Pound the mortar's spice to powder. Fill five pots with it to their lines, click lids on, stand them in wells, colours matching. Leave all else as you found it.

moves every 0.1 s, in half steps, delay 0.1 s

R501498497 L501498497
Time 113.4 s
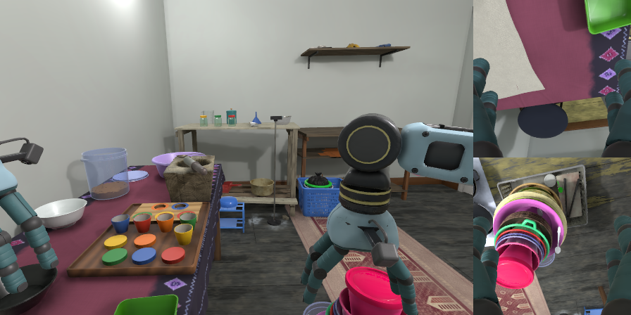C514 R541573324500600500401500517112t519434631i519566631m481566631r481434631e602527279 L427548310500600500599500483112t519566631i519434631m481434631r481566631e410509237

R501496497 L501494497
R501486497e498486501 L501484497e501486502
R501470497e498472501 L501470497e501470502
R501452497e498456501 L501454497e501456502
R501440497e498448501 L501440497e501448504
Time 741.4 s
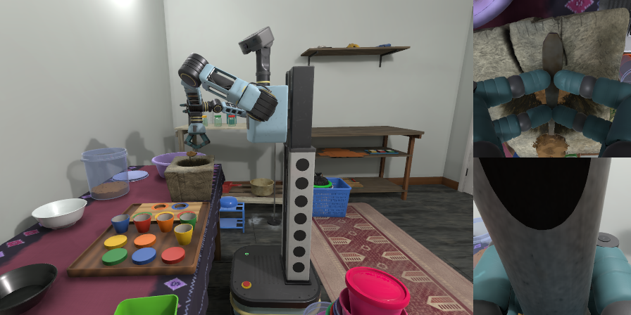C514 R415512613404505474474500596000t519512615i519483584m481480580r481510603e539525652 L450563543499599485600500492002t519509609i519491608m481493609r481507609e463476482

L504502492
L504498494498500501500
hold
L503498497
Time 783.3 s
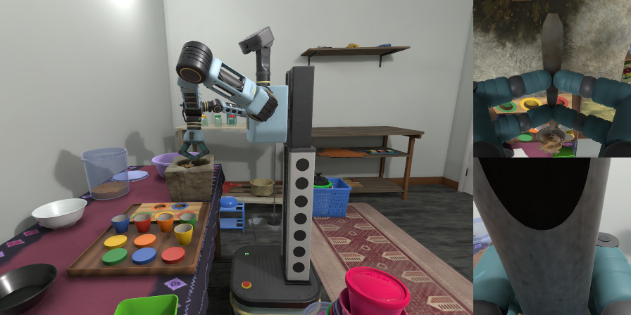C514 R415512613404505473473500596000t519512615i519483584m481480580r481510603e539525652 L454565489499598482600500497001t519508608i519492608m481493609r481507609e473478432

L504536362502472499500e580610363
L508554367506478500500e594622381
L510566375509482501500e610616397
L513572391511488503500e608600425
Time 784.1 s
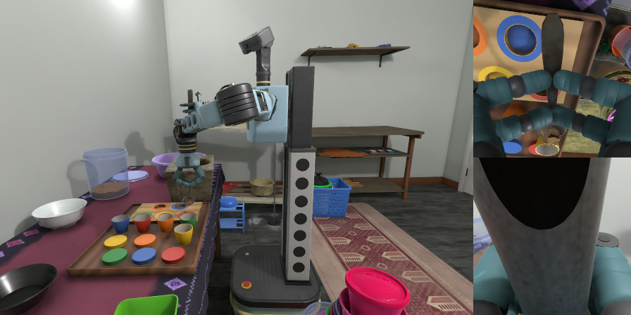C514 R415512613404505474473500596000t519512615i519483584m481480580r481510603e539525652 L455581457501600499599499513000t519508608i519492608m481494607r481506608e505508402

L505482482544500507500
L505474482546500506500
L504468480547500508500
L505466477547498508500
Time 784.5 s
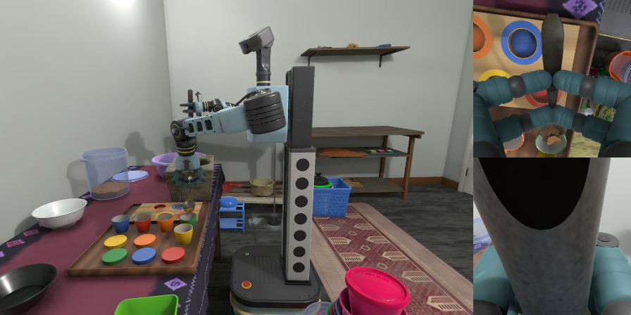C514 R415512613404505474473500596000t519512615i519483584m481480580r481510603e539525652 L456577455497597524599500513000t519508608i519492608m481494607r481506608e521513400

L505464475549498507500
L505466475548500506500
L506466473548500506500
L507470468548500506500
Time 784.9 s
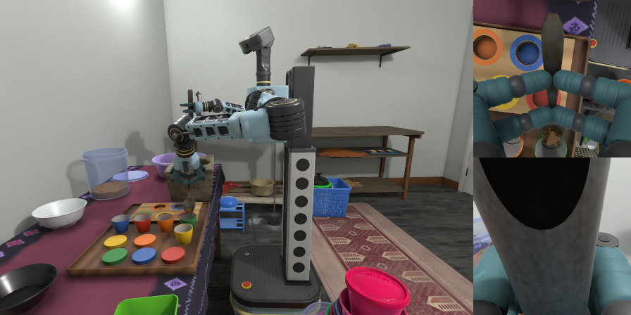C514 R415512613404505474474500596000t519512615i519483584m481480580r481510603e539525652 L456572451494587549599500513000t519508608i519492608m481494607r481506608e533517401

L507472462549500507500
L507474458549500507500
L509474455549500507500
L508474453548500506500
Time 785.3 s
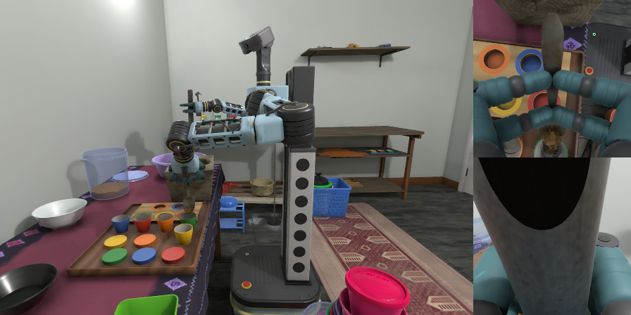C514 R415512613404505474474500596000t519512615i519483584m481480580r481510603e539525652 L457567446491570571599500513000t519508608i519492608m481494607r481506608e538519403

L509472455546500506500
L507460462537500505500
L502444468527500504500
L484424469e480500496
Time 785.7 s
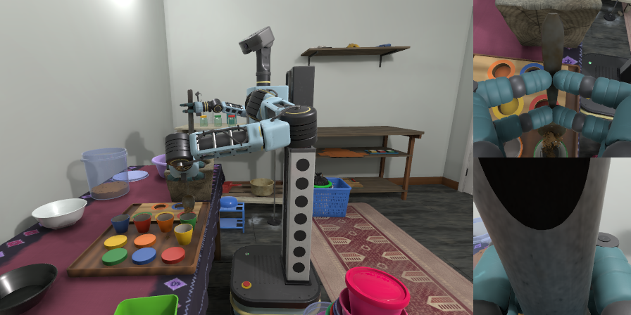C514 R415512613404505474474500596000t519512615i519483584m481480580r481510603e539525652 L458560439489552585599500513000t519508608i519492608m481494607r481506608e539521403

L460408467e459490490
L440408465
L430416466
L448444477
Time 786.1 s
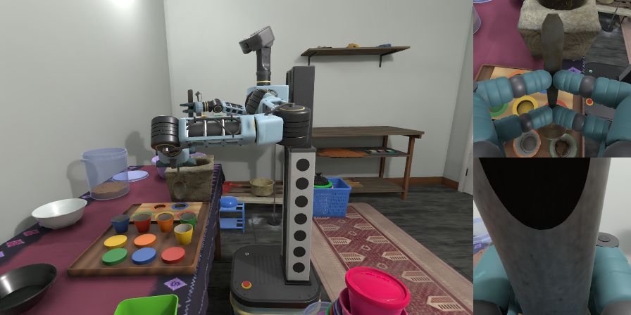C514 R415512613404505474474500596000t519512615i519483584m481480580r481510603e539524652 L449546434489550586599500513000t519508608i519492608m481494607r481506608e531518401

L473468488
hold
L501496497
hold
